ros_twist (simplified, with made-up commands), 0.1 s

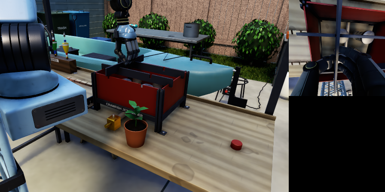R 592 193 256, 2 -12 -99, 24 -96 12, 1, tips 0 -13 175, 30 11 177, 0 11 178, -30 11 177. Base. Camera -96 -614 544, 65 63 -42, 71 -71 3

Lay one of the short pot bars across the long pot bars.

twist: {linear: {x: -0.002, y: -0.002, z: -0.042}, angular: {x: 0.00, y: 0.00, z: 0.00}}
gripper: {position: 0.000}
thumb: {thumb_x: 0.000, thumb_y: 0.000, thumb_z: 0.000}
index: {index_x: 0.000, index_y: 0.000, index_z: 0.000}
middle: {middle_x: 0.000, middle_y: 0.000, middle_z: 0.000}
ring: {ring_x: 0.000, ring_y: 0.000, ring_z: 0.000}
cmd_vel: {linear: {x: 0.000, y: 0.000}, angular: {z: 0.00}}
